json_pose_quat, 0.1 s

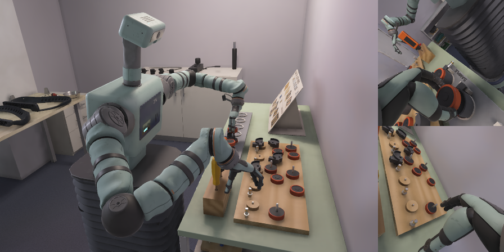R 470 -171 151, 0 0 -100, 87 50 0, 81, tips 13 -10 103, 20 89 104, 5 90 105. L 358 382 96, -1 0 -100, 0 100 0, 43, tips 13 -10 104, 21 -65 105, 5 -65 105. Base. Camera 540 -873 661, -28 87 -40, 96 29 -5
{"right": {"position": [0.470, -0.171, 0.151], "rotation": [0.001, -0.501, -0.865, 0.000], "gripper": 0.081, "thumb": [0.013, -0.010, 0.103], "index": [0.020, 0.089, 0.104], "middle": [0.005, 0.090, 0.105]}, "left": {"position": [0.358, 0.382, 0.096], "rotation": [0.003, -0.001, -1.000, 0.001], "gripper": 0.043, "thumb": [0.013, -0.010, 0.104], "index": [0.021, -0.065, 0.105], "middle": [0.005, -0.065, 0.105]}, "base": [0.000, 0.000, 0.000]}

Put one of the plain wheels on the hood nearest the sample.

{"right": {"rotation": [0.001, -0.501, -0.865, -0.001]}, "left": {"position": [0.360, 0.381, 0.091], "rotation": [0.013, -0.001, -1.000, -0.008], "gripper": 0.028, "thumb": [0.014, -0.031, 0.101], "index": [0.019, -0.055, 0.104], "middle": [0.005, -0.055, 0.102]}}
